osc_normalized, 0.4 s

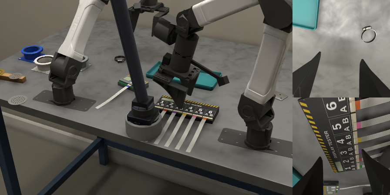R 133 -75 46, 2 24 -97, -100 2 -2, 75. L 419 185 114, -4 4 -100, 2 100 4, 75. Camera -841 -388 647, 79 35 -50, 40 -92 -2

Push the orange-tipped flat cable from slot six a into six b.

[-0.001, -0.016, -0.059, -0.004, 0.014, 0.007, -1.00, 0.000, 0.000, 0.000, 0.000, 0.000, 0.000, -1.00]
